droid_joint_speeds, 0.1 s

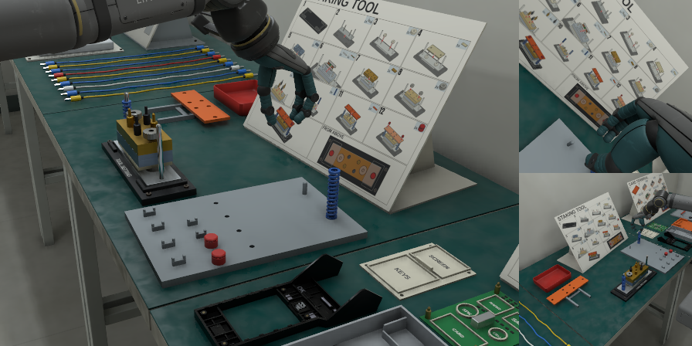R joints 72 89 94 91 -102 59 22, 580 -159 143, -1 0 -100, 100 -1 -1, 25, tips 12 21 104, 17 58 105, 4 58 105. Torso joints 581. Base. Camera 176 -869 434, 42 81 -42, 89 -46 1

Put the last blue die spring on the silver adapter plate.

[-0.32, 0.17, 0.01, -1.02, 0.25, -0.14, -0.82, 0.69, 0.000, 0.000, 0.000, 0.000, 0.000, 0.000, 0.000, 0.000, 0.000, -0.001, 0.000, 0.000, 0.00]
